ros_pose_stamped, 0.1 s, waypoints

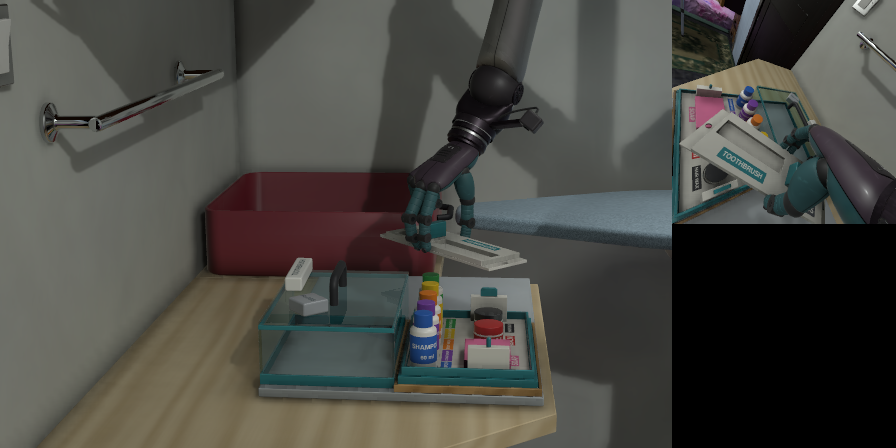R 476 88 154, 1 1 -100, 46 89 1, 67, tips 15 5 125, 24 87 126, 7 87 125, -10 42 56, -22 41 52. Base. Camera -86 1557 541, 44 -87 -23, -90 -44 -2
pose: {position: {x: 0.4758, y: 0.0880, z: 0.1543}, orientation: {x: 0.236, y: 0.972, z: 0.003, w: 0.002}}
gripper: {position: 0.0667}
thumb: {thumb_x: 0.0154, thumb_y: 0.0052, thumb_z: 0.1246}
index: {index_x: 0.0241, index_y: 0.0868, index_z: 0.1256}
middle: {middle_x: 0.0067, middle_y: 0.0869, middle_z: 0.1254}
ring: {ring_x: -0.0103, ring_y: 0.0418, ring_z: 0.0562}
little: {little_x: -0.0216, little_y: 0.0412, little_z: 0.0515}
base: {forward: 0.0000, left: 0.0000, turn_left: 0.000}

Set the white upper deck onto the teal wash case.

pose: {position: {x: 0.4475, y: 0.1102, z: 0.1537}, orientation: {x: 0.344, y: 0.939, z: 0.000, w: -0.001}}
gripper: {position: 0.0527}
thumb: {thumb_x: 0.0162, thumb_y: 0.0264, thumb_z: 0.1235}
index: {index_x: 0.0230, index_y: 0.0764, index_z: 0.1254}
middle: {middle_x: 0.0063, middle_y: 0.0757, middle_z: 0.1241}
ring: {ring_x: -0.0101, ring_y: 0.0417, ring_z: 0.0565}
little: {little_x: -0.0210, little_y: 0.0406, little_z: 0.0520}
base: {forward: -0.0005, left: 0.0006, turn_left: 0.000}
